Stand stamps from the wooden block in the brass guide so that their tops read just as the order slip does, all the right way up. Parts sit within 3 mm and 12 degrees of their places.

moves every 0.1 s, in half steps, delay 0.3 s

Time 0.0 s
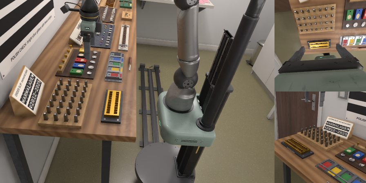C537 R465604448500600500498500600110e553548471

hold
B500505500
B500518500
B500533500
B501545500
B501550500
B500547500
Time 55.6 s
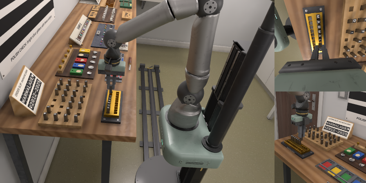C537 R487649450500600499400500499011e566546445

R500536500
R500528500
R500520500
R500514500
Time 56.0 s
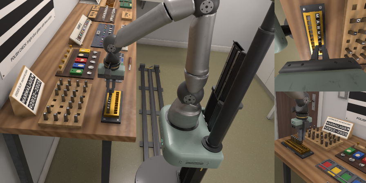C537 R487655450500600500400500499011e562546446

R500512500500500500510
R500506500500500500508
hold
hold
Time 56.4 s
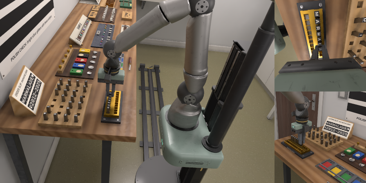C537 R487660450500600500400500499011e559547447

hold
hold
R500482500
R500464500
R497460498
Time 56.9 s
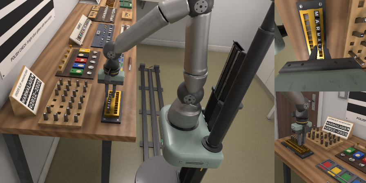C537 R487661450500600500400500499019e559547447

R490468493500500500504
R475482484
R458494476
R441500466
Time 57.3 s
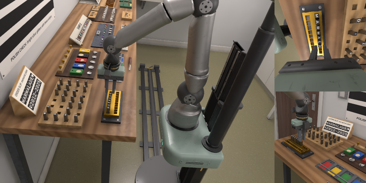C537 R486654450500600500400500499019e562546446

R431500459
R425502457
R427502458
R434506461
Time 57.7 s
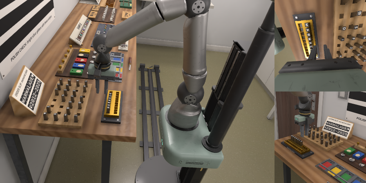C537 R476652443500600500400500499023e556547447

R445512467
R461514479
R478514486500498500500
hold
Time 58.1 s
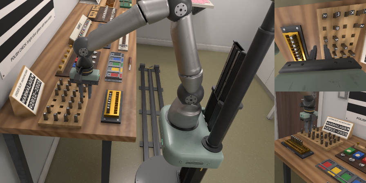C537 R460653434500600500400500499023e541552447

R498504499
hold
hold
R499518502
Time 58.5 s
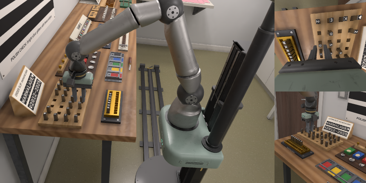C537 R456656432500600500400500498023e535554446

R499534502
R500532500
R500518500
R500508500
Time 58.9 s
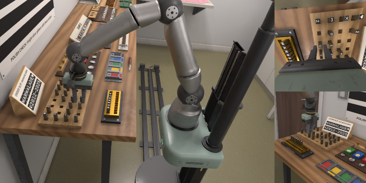C537 R456658432500600500400500498023e534555446

hold
hold
R500500500499500502477
hold
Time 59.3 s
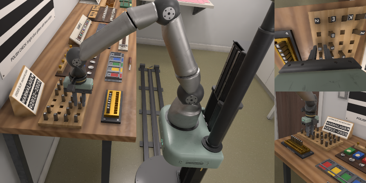C537 R456662432500600500400500498023e532556446

hold
hold
hold
hold
R500488500
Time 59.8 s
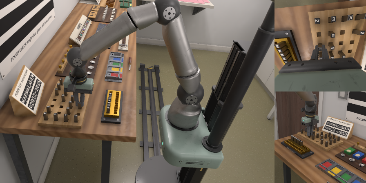C537 R456662432499600500400499498011e532556446

R502472501
R503454502
R508444506
R522448517
R540460527
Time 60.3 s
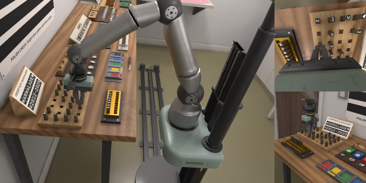C537 R456658432499600500400499498011e533555446

R557476540500502497500
R571492553
R574498555
R573500552
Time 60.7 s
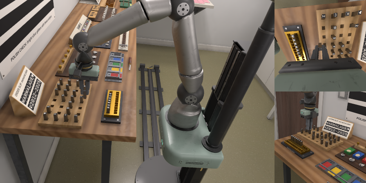C537 R463648437499600500400499498011e543551447

R567504547
R557506540
R540506527
R524506518
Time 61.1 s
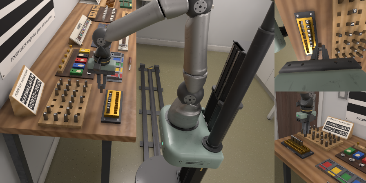C537 R479647449500600500400500499011e558547447

hold
hold
R500500500
hold
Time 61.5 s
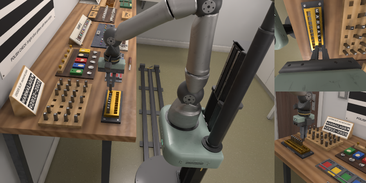C537 R487649454500600500400500499011e565546446

R500502500
R500518500
R500534500
R500538500502500501500
R500534500
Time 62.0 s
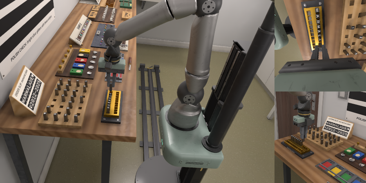C537 R487649454500600500400500499011e565546446

R501528498
R500520500
R500514500
R500512500500500500510
